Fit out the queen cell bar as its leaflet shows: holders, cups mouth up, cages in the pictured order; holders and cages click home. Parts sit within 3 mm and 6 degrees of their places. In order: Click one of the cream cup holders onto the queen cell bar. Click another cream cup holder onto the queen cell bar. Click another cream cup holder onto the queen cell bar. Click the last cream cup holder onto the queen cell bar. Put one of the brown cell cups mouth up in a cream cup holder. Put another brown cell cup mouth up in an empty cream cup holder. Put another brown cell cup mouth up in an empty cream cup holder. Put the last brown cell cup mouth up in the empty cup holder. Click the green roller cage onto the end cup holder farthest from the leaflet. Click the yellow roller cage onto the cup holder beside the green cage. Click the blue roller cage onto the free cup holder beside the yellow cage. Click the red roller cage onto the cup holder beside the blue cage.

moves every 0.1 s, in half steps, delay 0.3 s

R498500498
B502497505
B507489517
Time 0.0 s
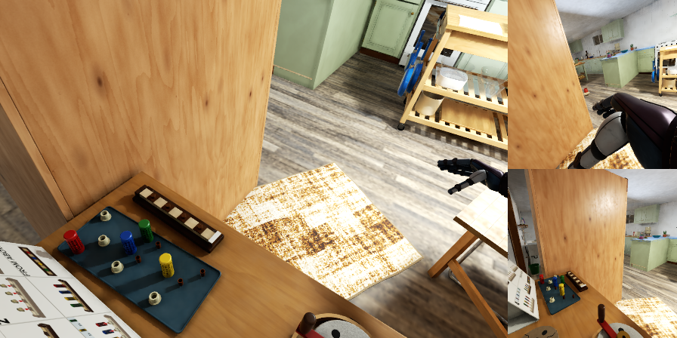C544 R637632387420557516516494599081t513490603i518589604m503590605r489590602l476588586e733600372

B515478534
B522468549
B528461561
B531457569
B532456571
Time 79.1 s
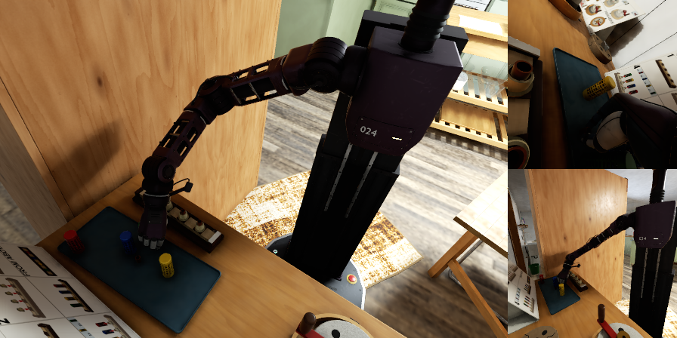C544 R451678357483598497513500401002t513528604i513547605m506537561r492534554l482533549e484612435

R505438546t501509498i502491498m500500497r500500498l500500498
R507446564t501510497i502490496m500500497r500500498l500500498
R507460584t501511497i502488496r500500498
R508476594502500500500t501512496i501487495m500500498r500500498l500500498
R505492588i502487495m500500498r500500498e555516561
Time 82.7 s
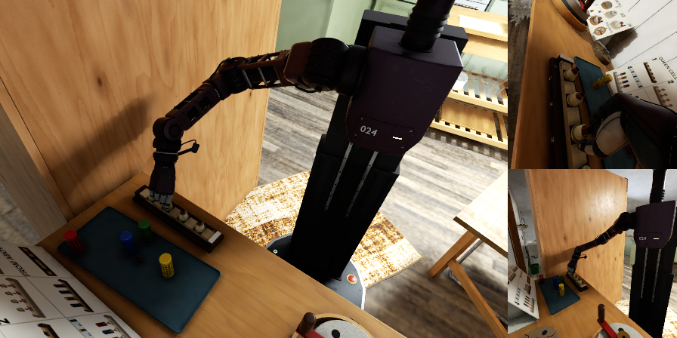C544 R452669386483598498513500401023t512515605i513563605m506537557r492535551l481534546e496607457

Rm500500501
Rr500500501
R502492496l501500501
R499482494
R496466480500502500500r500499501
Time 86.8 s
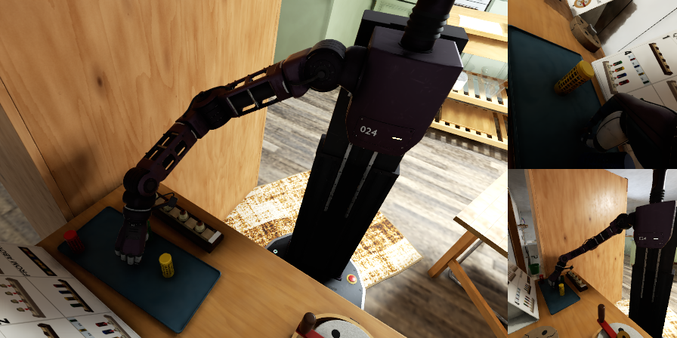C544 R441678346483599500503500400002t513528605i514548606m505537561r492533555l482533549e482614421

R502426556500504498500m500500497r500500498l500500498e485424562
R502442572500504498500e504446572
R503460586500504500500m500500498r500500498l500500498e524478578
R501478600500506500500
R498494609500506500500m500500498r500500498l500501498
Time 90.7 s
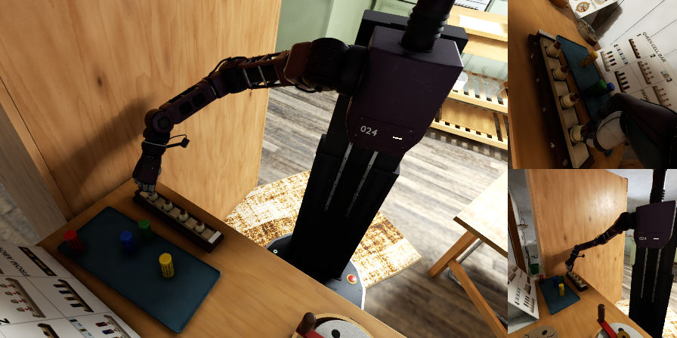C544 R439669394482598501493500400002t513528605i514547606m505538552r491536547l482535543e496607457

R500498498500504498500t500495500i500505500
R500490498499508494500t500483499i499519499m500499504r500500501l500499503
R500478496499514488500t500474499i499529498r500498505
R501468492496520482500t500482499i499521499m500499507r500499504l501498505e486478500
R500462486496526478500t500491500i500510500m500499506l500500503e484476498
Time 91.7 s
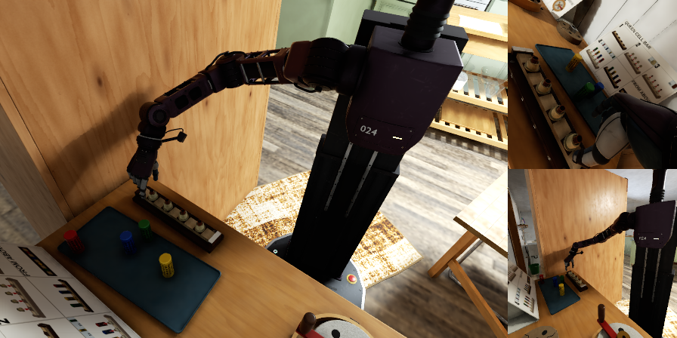C544 R439661392498600500474500403040t513504604i513575605m505536561r491534552l481534548e493603457

R503462474488530477500e501514492
R505464473486530477500e503516494
R505466471486530479500r500500501l500500501
R505470469484530480500
R505472467482532480500l500499501
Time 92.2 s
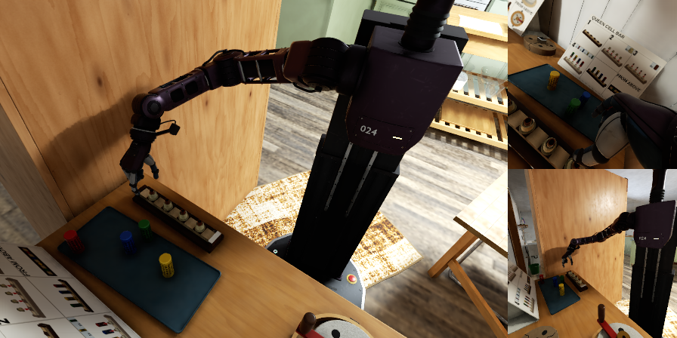C544 R440652386518598489450500413038t513505604i513574605m505536562r491534554l482533549e492602455

R506476465482532480500
R508486461482530482500
R510498461480530484500
R508516465478530484500
R507530473478530484500
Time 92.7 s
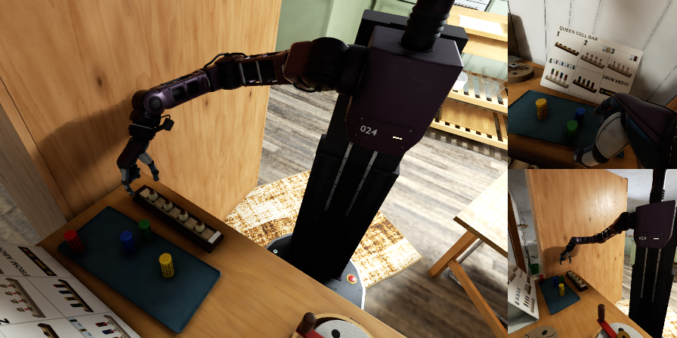C544 R442644378530590469429500430038t513505604i513574605m505536562r491534555l482533550e492604455

R506542481476530486500
R505546489477530488500
R505546493477530490500
R506542495479528490500e536542496
R504536498481524492500
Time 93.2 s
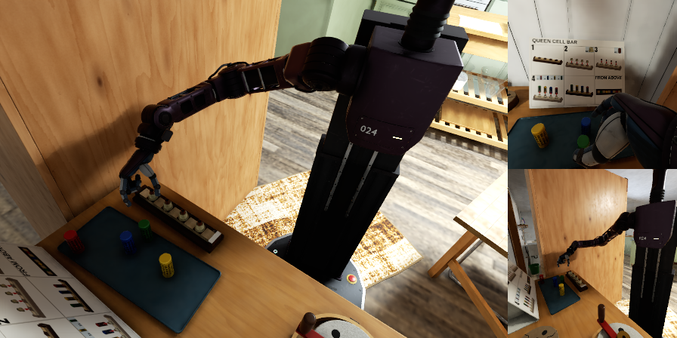C544 R443648369531578446413500450038t513505604i513574605m505536562r491534555l482532550e496612453

R502528500485518496500
R504524500488516497500
R504522500490514497500
R504514500
R502506498496504500500
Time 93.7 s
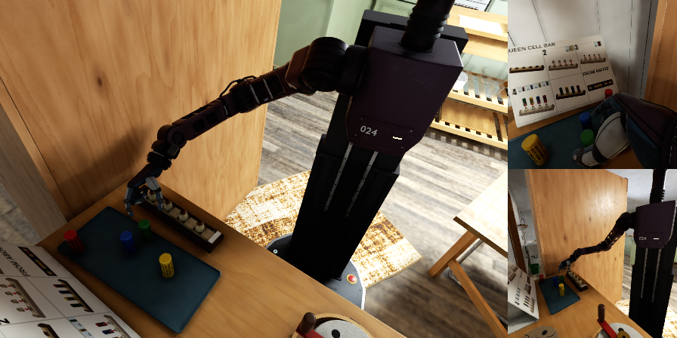C544 R443658368523565428405500470038t513505604i513574605m505536562r491534555l482532550e505622452

hold
hold
hold
R499504494t500505500i500493500
R495510488502500498500
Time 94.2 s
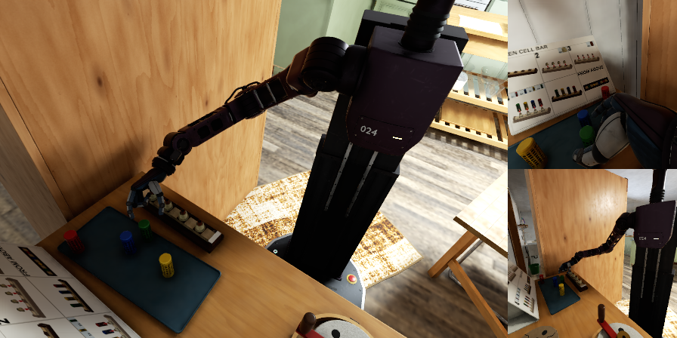C544 R443661368519561423403499476038t513505604i513574605m505536562r491534555l482532550e509626451

R492522481i500494500
R490532479t500504500i500495500
R494532485t500504500i500495500
R497524492t500504500
Rt500504500i500496500
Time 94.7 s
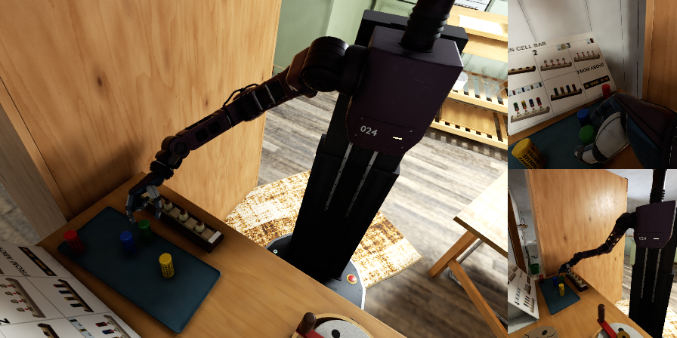C544 R442664366519561423403501476031t513509604i513567605m505536562r491534555l482532550e507626449

R502504498t500504500i500496500
Rt500504500i500496500
Rt500504500i500496500
Rt500504500i500496500
Rt500504500
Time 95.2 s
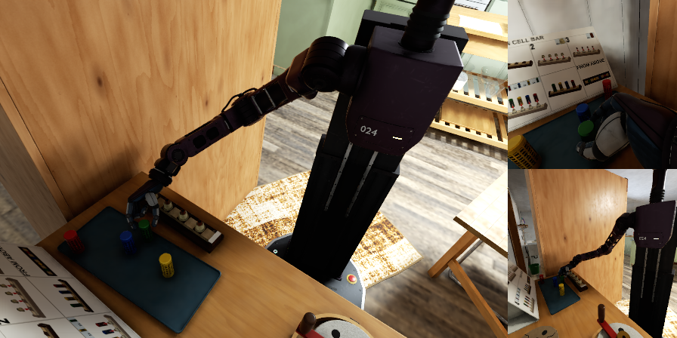C544 R441668365519561423403500476021t513515604i513561605m505536562r491534555l482532550e507629445

Rt500504500i500496500
R502498500t500501500
R508490499t500503499
R516480500t500508498i501493498m500500498r500500498l501500498
R535468504m500500497
R555460508t501509499i501491498r500500498
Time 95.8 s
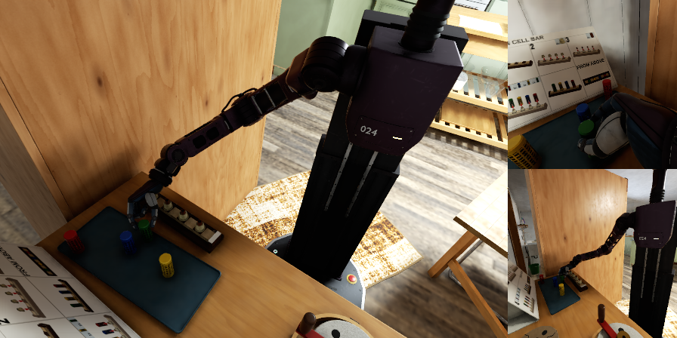C544 R441668365519561423403500476015t513519605i513557605m505536562r491534555l482532550e507629446

R577454510t501510498m500500497r500500498l501500498
R590452511t501511498i501490498m500500497r500500498
R596454512t501512498i501489497r500500498l501500498
R594458512m500500497r500500498l500500498
R583468509r500500498l500500498
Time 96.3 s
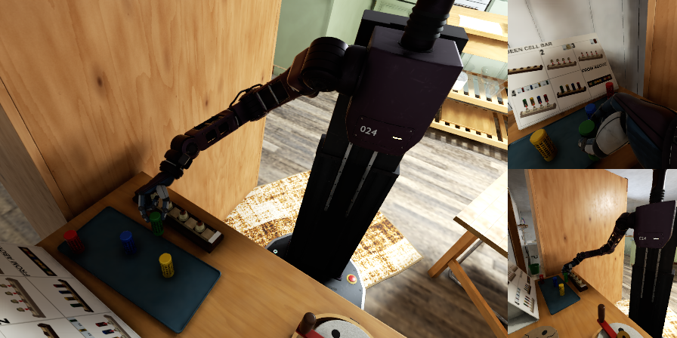C544 R451661366519561423403500476013t513521604i513556605m505536559r491534553l483533548e514628453

R569480507t501511497m500500498r500500498l500500498
R547492503
R528500501m500501498r500501498l500501499
R514502499
R508502499
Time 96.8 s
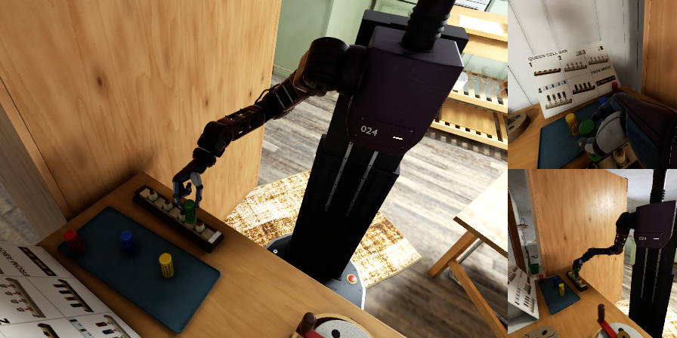C544 R472651370519561423403500477013t513521605i513556605m505537555r492534550l482533545e532630459

hold
R502500498r500501499l500501499
hold
hold
hold
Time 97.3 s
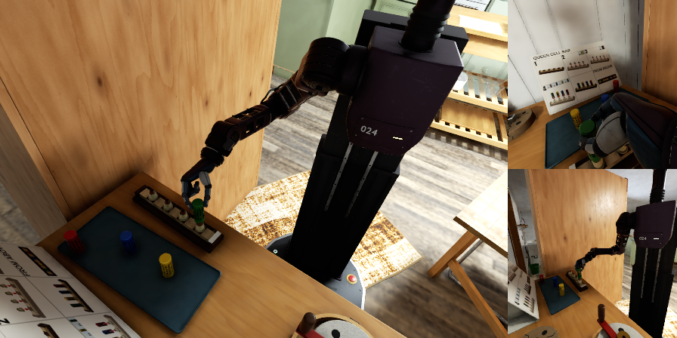C544 R476652370519561423403500476013t513521604i512556605m505538553r492535548l482534544e535630460

R502506496
R503512494
R503518494
R504522496
R502524498
R502524498
R502524498
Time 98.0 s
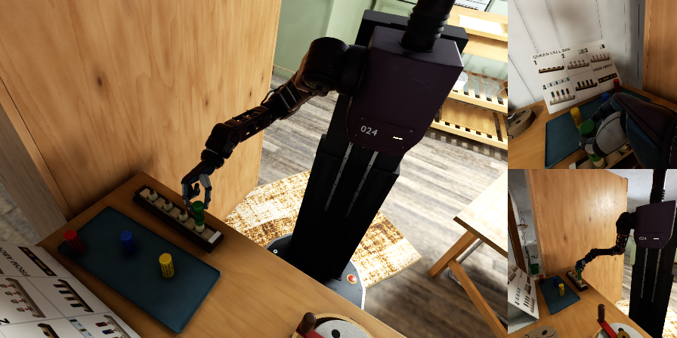C544 R476654370519561423403501476013t513521604i512556605m505538553r492535548l482534543e535630460

R502522498
R500518498
R500514498
hold
R502506498
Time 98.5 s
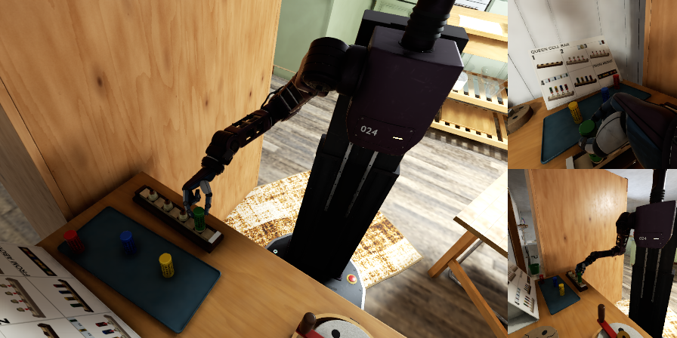C544 R476660370519561423403500476013t513521604i512556605m505538553r492535548l482534543e536631459

Rt499511497r500501499l500501499
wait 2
R502500498
R502494498
R502494496
hold
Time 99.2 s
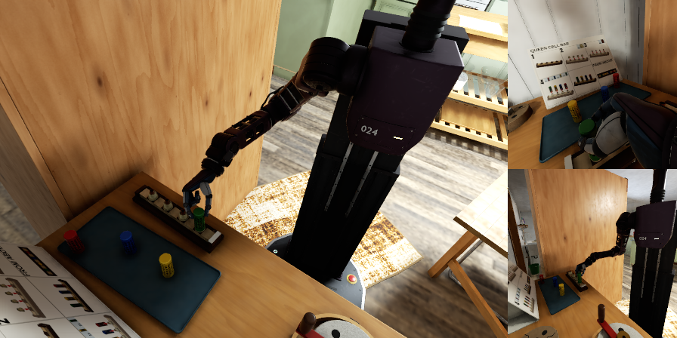C544 R476661370519561423403500476013t514521604i513555605m505538553r492536547l482535542e535631459

R502496498
hold
hold
R500500498t501509499i502492498
R500502498500500502500t500503500i500497500
Rt500499500i500501500
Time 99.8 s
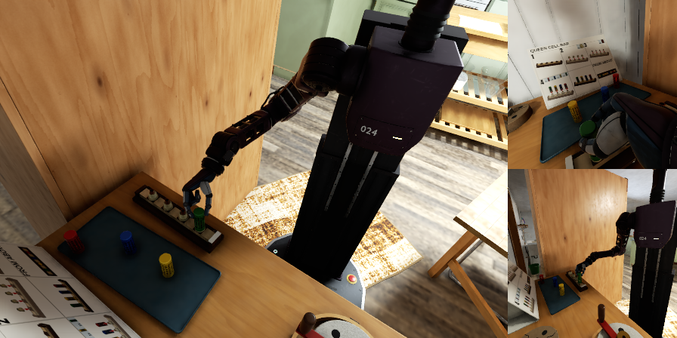C544 R476660370519561423403501476014t512521604i512555605m505538553r492536547l482535542e536631459

Rt500497500i500504500
Rt500495500i500505500
R502500496t500484500i500518500m500499504r500499504l500499503
R499490494500498500500t501486500i500515500m500499506r500499503l501497503
R494476485500496500500t501491500m500499506r500498506l500499504
R478466462500490500500m500500505r500500503l501498503
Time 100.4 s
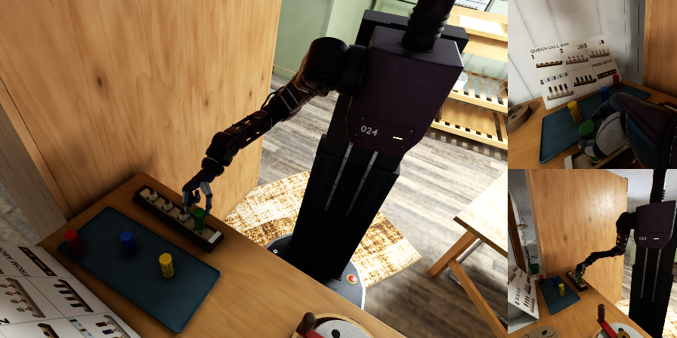C544 R476660370519561423403500476019t512517604i513559605m505537553r492536547l482535542e536631459

R461466436500486500500m500500504r499501503
R446478413500482500500r500500502l501499502
R441494404500482500500r500500502
R447516415500484500500l500500501
R459532434500486500500r500499501l500500501
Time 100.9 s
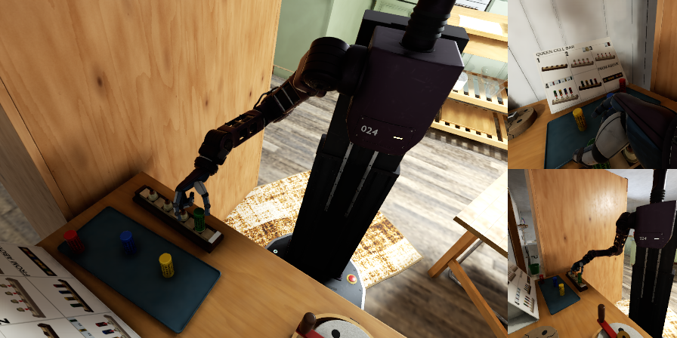C544 R472655363523561424404500470038t513504605i513573605m505536561r492535552l482533547e527631456

R478534460500490500500l500500501
R490528483500494502500
R500518496r500500501
Rr500500501l500501501
hold
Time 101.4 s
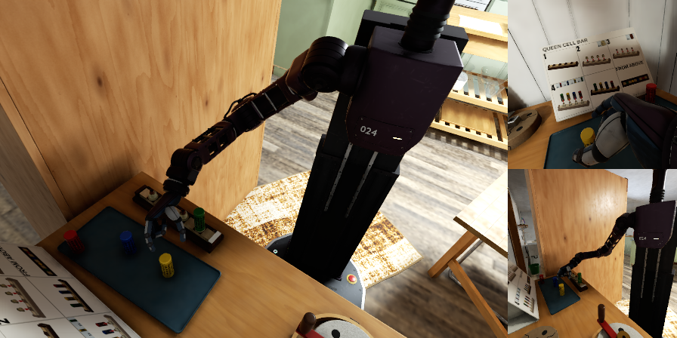C544 R461658345534560428409500458038t513505605i513574605m505536562r492534555l482532549e507631442

R502500498
hold
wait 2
R499504494502498500500t500504500i500495500
R499510488
R496522480i500495500
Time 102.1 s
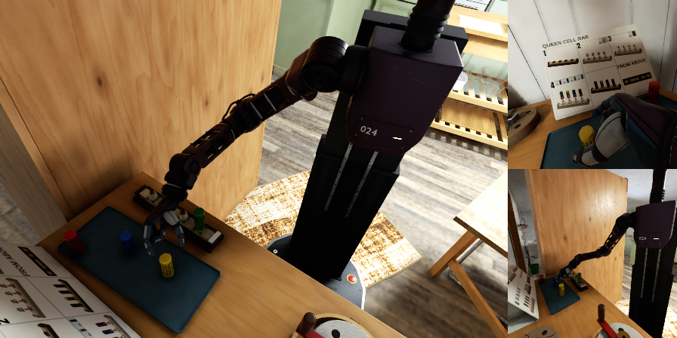C544 R461661345534561428410500457038t513505605i513574605m505536562r492534556l482533550e506631441

R496534478t500503500i500495500
R496532484t500503500i500495500
R499524492t500503500i500495500
R502512498t500504500i500495500
Rt500504500i500495500
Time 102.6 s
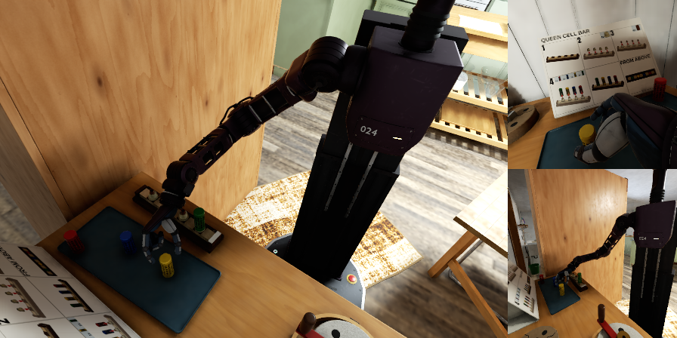C544 R460666341535561429410500456030t513509605i513567605m505536562r492534556l482533550e505632437

Rt500504500i500495500
Rt500504500i500495500
Rt500505500i500495500
Rt500505500i500495500
Rt500505500i500495500
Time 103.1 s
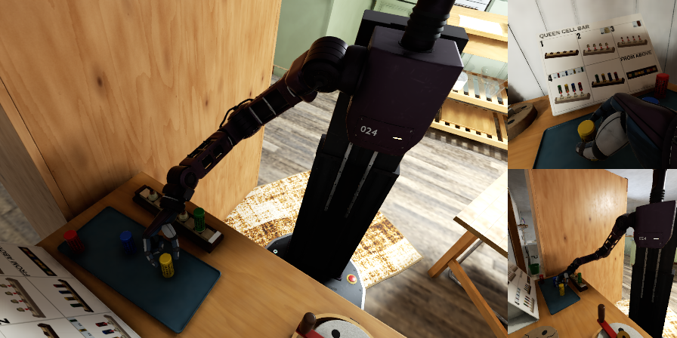C544 R459668341535561429410500456022t513514605i513559605m505536562r492534556l482533550e505633436

R502498500t500501500i500498500
R503490506t500505499i501495499r500500499
R503480514500502500500t500510498i501491497m500500498r500500497l500500498
R506468538500504500500t501513497i502488496m500500497
R508460559500506500500l501500498
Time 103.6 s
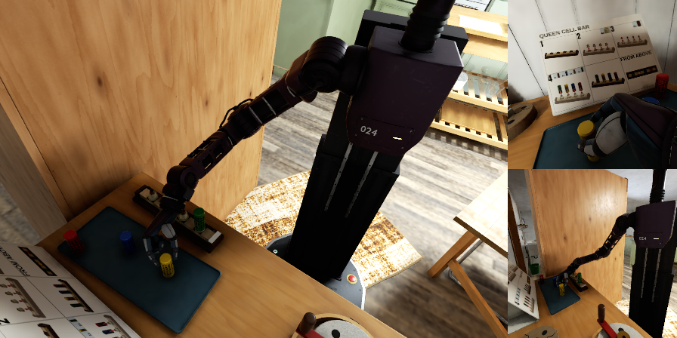C544 R459668341535561429410500456016t513518605i513556606m505536562r492534556l482533550e505633436

R511454583500506500500t501513497i502488497m500500497r500500498l501500498
R514452593500506500500m500500497r500500498
R515454599500508500500r500500498l500500498
R515460599500508500500i501487496m500500497r500500498l500500498
R512470589498506500500
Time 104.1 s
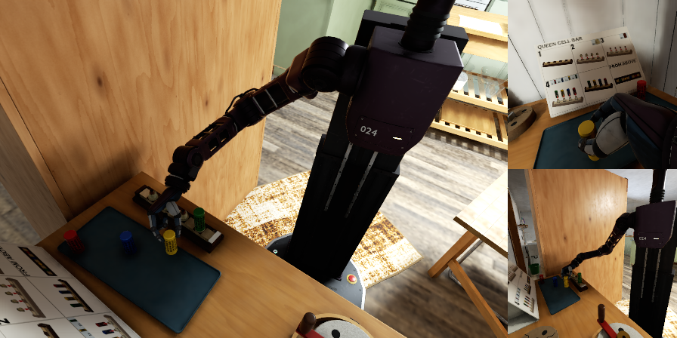C544 R461659354532561428408500460014t513519604i513554605m506536558r492534552l483533547e508629447

R510478573498504500500m500500497r500500498l500500498
R507490550
R505498528500502498500
R503502510m500501499r500501498l500501499
R502502502
